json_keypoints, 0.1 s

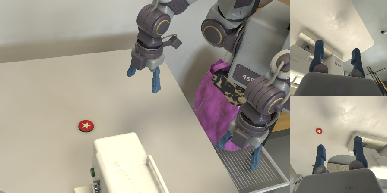R 289 -286 289, 0 0 -100, 0 100 0, 72. L 312 20 278, 0 0 -100, 0 100 0, 72. Base. Camera 937 155 925, -63 -41 -66, -64 76 13
{"right": {"points": [288.7, -285.8, 409.0, 288.6, -331.9, 289.0, 288.6, -239.9, 288.9]}, "left": {"points": [312.0, 20.3, 397.9, 312.0, 66.1, 277.9, 312.0, -25.9, 278.0]}, "base": [0.0, 0.0, 0.000]}

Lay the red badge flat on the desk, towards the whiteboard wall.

{"right": {"points": [287.4, -286.0, 408.7, 287.4, -332.0, 288.7, 287.4, -240.0, 288.7]}, "left": {"points": [310.9, 20.0, 397.7, 310.9, 66.0, 277.7, 310.9, -26.0, 277.7]}, "base": [-0.3, 0.3, 0.002]}
